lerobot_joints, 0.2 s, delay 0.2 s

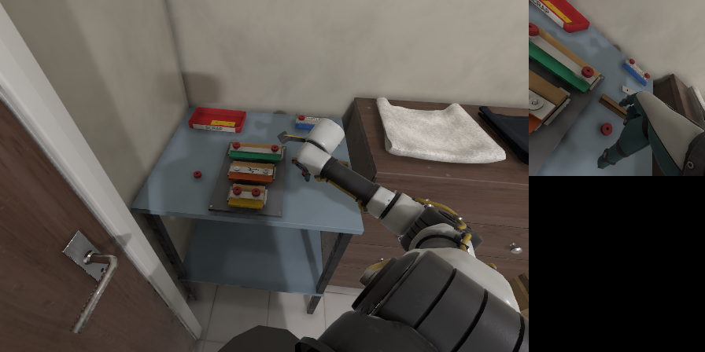R joints 0 55 100 25 -72 57, 437 -556 48, 0 0 -100, 71 -71 0, 71, tips 15 -12 123, 15 105 124, 6 43 75, -10 40 66, -22 39 59. Torso joints 358. Base. Head -39 44. Camera 68 -58 611, 53 -45 -72, -63 -77 2
{"j1.pos": 0.4, "j2.pos": 55.2, "j3.pos": 99.8, "j4.pos": 25.0, "j5.pos": -72.4, "j6.pos": 56.9, "grip.pos": 74, "thumb_x.pos": 15.0, "thumb_y.pos": -11.8, "thumb_z.pos": 123.2, "index_x.pos": 15.4, "index_y.pos": 105.5, "index_z.pos": 123.5, "middle_x.pos": 6.0, "middle_y.pos": 43.3, "middle_z.pos": 74.7, "ring_x.pos": -9.8, "ring_y.pos": 40.3, "ring_z.pos": 65.6, "little_x.pos": -21.5, "little_y.pos": 39.2, "little_z.pos": 59.4, "t1.pos": 357.8, "forward.pos": 0.0, "left.pos": 0.0, "turn_left.pos": 0.0, "pan.pos": -39.4, "tilt.pos": 44.2}

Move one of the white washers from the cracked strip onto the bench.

{"j1.pos": 2.9, "j2.pos": 53.7, "j3.pos": 100.8, "j4.pos": 24.1, "j5.pos": -75.6, "j6.pos": 55.8, "grip.pos": 55, "thumb_x.pos": 15.0, "thumb_y.pos": 0.0, "thumb_z.pos": 124.4, "index_x.pos": 15.4, "index_y.pos": 88.5, "index_z.pos": 122.5, "middle_x.pos": 5.9, "middle_y.pos": 43.3, "middle_z.pos": 74.5, "ring_x.pos": -9.9, "ring_y.pos": 40.4, "ring_z.pos": 65.4, "little_x.pos": -20.8, "little_y.pos": 39.1, "little_z.pos": 59.5, "t1.pos": 357.8, "forward.pos": 0.0, "left.pos": 0.1, "turn_left.pos": 0.0, "pan.pos": -39.3, "tilt.pos": 44.2}
